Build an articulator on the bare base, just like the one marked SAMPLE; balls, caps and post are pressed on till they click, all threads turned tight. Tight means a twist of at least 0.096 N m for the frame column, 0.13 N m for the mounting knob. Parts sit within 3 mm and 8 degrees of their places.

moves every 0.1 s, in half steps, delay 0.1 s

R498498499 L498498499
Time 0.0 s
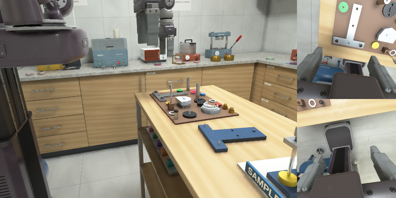C519 R499505395501600500526500403094e459392378 L520525496499600500525500403094e474418481

B501499497
B502497488
B504495476
R500500496 B506492464
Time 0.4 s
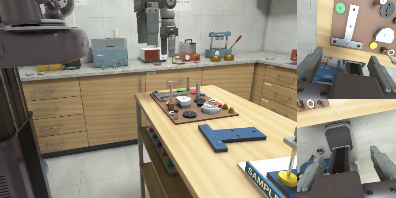C519 R499504391501600500522500402094e459392375 L524525492499600500521500402094e478418478

B508489453
B509486444
B510484437
B511483430
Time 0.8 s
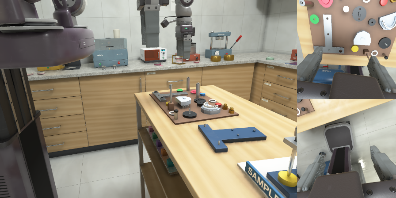C519 R500505372501600500506500400094e458392363 L541525467499600500505500400094e493418461

B512482425
B512482424
B512482424
B512482425
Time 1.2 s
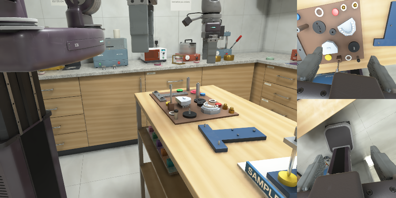C519 R495505346501600500482500402094e452392347 L558525429499600500482500402094e509418434

B511483429
B511484434
B509487444
B508489452
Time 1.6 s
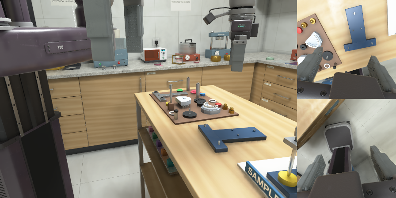C519 R487505325501600500463500407094e445392335 L564525394499600501463500407094e518418409

B506491462
B505494474
B502497486
hold
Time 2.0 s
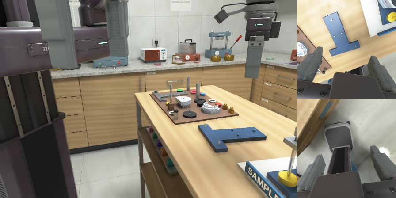C519 R482505316501600500455500410094e441392330 L565525379499600501455500411094e520418398

hold
hold
hold
hold
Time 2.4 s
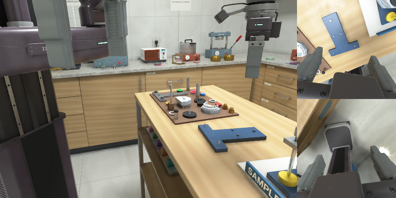C519 R482504317501600500455500410094e441392330 L565525379499600500455500411094e520418398

hold
hold
hold
L496504520500494500497
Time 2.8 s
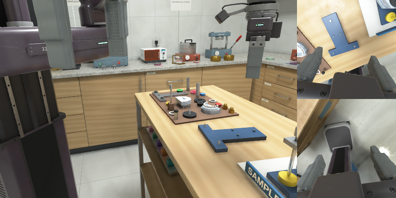C519 R482505317501600500455500410094e441392330 L565525379499600500455500411094e520418398

L495510541498486499491
L495516567499478497500
L491520586501472498494
L490522594500468500500
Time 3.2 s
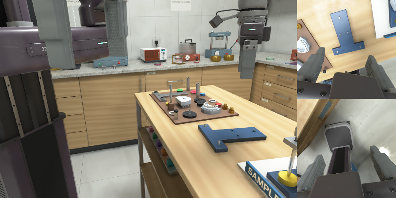C519 R482505317501600500455500410094e441392330 L564528390500600500467500406079e521417402

L490524598500466500494
L490524598502468501500
L490524598502468501494
L490524598503466499500
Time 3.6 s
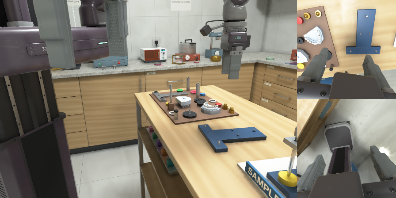C519 R482504317501600500455500410094e441392330 L562534414500600499494499400067e524419417

L490524598503466499493
L490524598502466501500
L490524598500468500494
L490524598501468498500
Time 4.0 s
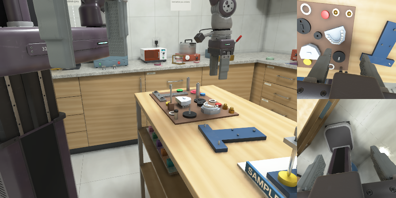C519 R482504317501600500455500410094e441392330 L561540435500600499520499402054e526422431

L488524597503466499494
L489524596502466501500
L491524596502468501494
L490524598503468499500
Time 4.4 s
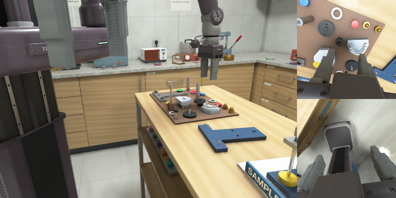C519 R482504317501600500455500410094e441392330 L559546456500600499543499410042e526428445

L490522598503466499494
L490522594502468501500
L491522586502472501500
L494520565503478499500
